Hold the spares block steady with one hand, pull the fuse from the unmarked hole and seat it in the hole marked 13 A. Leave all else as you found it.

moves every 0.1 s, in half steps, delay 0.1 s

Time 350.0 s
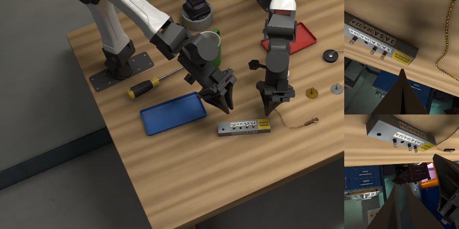C556 R502823464561563452562499578014 L525832468483572433595529508000

R469482529497500497500 L507426538482500503500
R480496520 L503460527
R488502514 L503484515
hold
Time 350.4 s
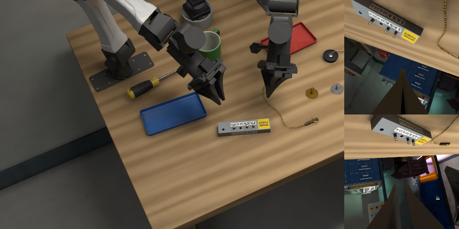C556 R497819468563560451562499579014 L526821474482565426595531505000

hold
R493506508502500501500
hold
hold
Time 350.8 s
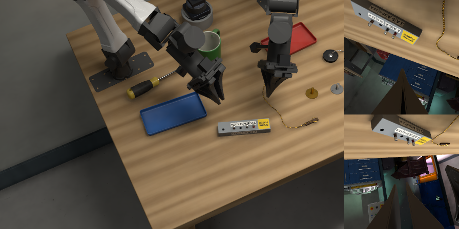C556 R497819468563560451562499579014 L526821474482566427595531505000

hold
hold
hold
hold
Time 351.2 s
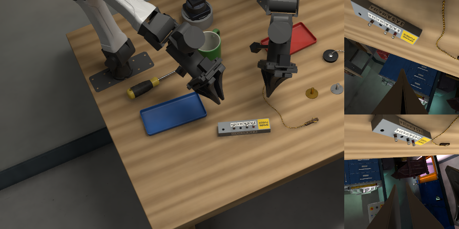C556 R497819468563560451562499579014 L526821474482566427595531505000

hold
hold
hold
hold
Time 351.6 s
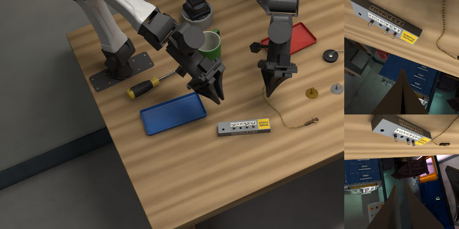C556 R497819468563560451562499579014 L526821474482566427595531505000

done
